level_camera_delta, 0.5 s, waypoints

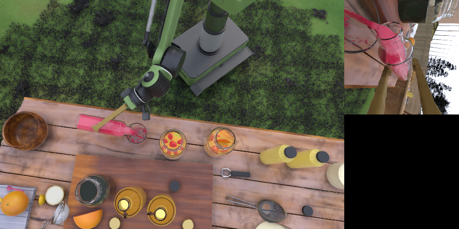R -257 838 185, -79 35 -49, -12 -89 -44, 60. Camera 959, 0 97 26, 100 0 0

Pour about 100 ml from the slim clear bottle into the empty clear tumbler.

R501496501501500505480
